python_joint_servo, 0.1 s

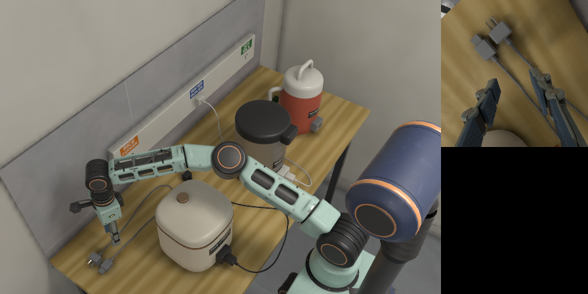R joints 2 72 68 53 -61 82 -22, 648 257 95, 2 4 -100, 92 -38 1, 47. Torso joints 316. Base. Camera -42 675 1273, 39 -57 -73, -82 -57 1
arm.servo_j([0.041, 1.249, 1.184, 0.926, -1.071, 1.434, -0.379])
arm.gripper.move(0.047)
torso.move(0.316)
base.move(0.000, 0.000, 0.000)

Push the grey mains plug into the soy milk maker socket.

arm.servo_j([0.095, 1.257, 1.229, 0.983, -1.060, 1.341, -0.461])
